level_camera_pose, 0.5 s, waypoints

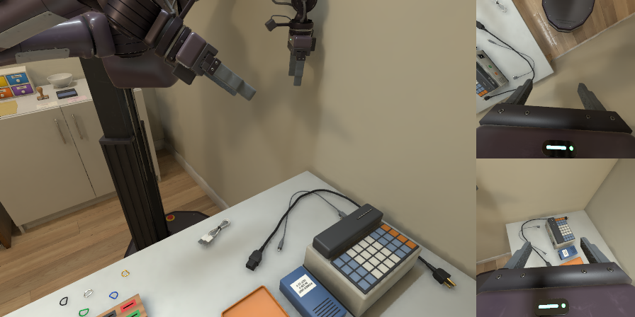R -2 174 486, 77 63 2, 25 -27 -93, 96. L 168 263 845, -3 100 -1, 0 1 100, 89. Camera 617, -1 55 83, 100 2 0
R500544372577563502525473407096 L542566461497600499500501600089

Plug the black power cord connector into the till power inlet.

R504579354572569492482507402050 L520590439454588487473501596044
